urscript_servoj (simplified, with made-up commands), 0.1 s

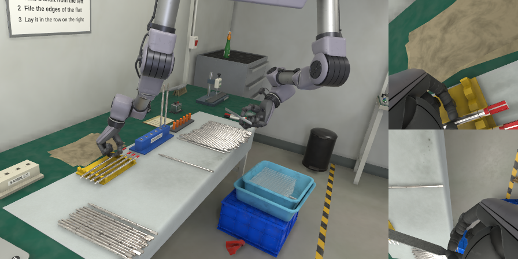R joints -33 0 110 49 -99 82, 118 -80 246, -22 98 -2, -19 -6 -98, 0, tips 15 35 109, 21 54 110, 5 45 62, -12 43 56, -28 40 51. L joints -11 8 58 -9 -48 72, 224 380 29, -26 -31 -91, -35 -85 39, 0, tips 15 -38 107, 21 -54 109, 5 -44 68, -11 -40 60, -27 -38 55. Torso joints 739. Base. Camera -940 415 646, 89 -27 -38, -24 -96 11
right: servoj([-0.5683, 0.0064, 1.9285, 0.8547, -1.7262, 1.4335])
right: rq_move(255)
right: set_thumb([0.015, 0.035, 0.109])
right: set_index([0.021, 0.054, 0.110])
right: set_middle([0.005, 0.045, 0.062])
right: set_ring([-0.012, 0.043, 0.056])
right: set_little([-0.028, 0.040, 0.051])
left: servoj([-0.1837, 0.1433, 1.0186, -0.1649, -0.8441, 1.2535])
left: rq_move(255)
left: set_thumb([0.015, -0.038, 0.107])
left: set_index([0.021, -0.054, 0.109])
left: set_middle([0.005, -0.044, 0.068])
left: set_ring([-0.011, -0.040, 0.060])
left: set_little([-0.027, -0.038, 0.055])
set_torso([0.739])
set_base([0.000, 0.000, 0.0000])

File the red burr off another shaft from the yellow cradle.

right: rq_move(254)
right: set_thumb([0.018, 0.047, 0.103])
right: set_index([0.020, 0.043, 0.102])
right: set_middle([0.005, 0.046, 0.062])
right: set_ring([-0.012, 0.043, 0.057])
left: servoj([-0.2608, 0.1551, 1.2045, -0.1040, -0.9260, 1.2012])
left: set_thumb([0.018, -0.051, 0.100])
left: set_index([0.020, -0.040, 0.099])
left: set_middle([0.005, -0.044, 0.065])
left: set_ring([-0.011, -0.041, 0.057])
left: set_little([-0.027, -0.038, 0.053])
set_base([0.000, 0.000, -0.0001])
